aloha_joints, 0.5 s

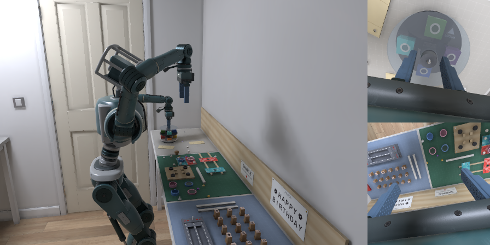R joints -9 140 45 95 -36 106 -142, 332 -252 1313, 0 0 -100, 0 100 0, 110. L joints 39 89 -47 83 90 -83 -6, 367 590 926, 0 0 -100, 0 100 0, 43. Torso joints 406. Base. Camera 97 -1482 1551, 18 94 -27, 98 -19 0
[0.684, 1.550, -0.814, 1.453, 1.564, -1.444, -0.105, 0.39, -0.154, 2.440, 0.788, 1.656, -0.620, 1.852, -2.474, 1.00, 0.406, 0.000, 0.000, 0.000]

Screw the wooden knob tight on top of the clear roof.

[0.698, 1.568, -0.785, 1.637, 1.556, -1.486, 0.251, 0.39, -0.155, 2.441, 0.788, 1.655, -0.620, 1.852, -2.474, 1.00, 0.406, 0.000, 0.000, 0.000]
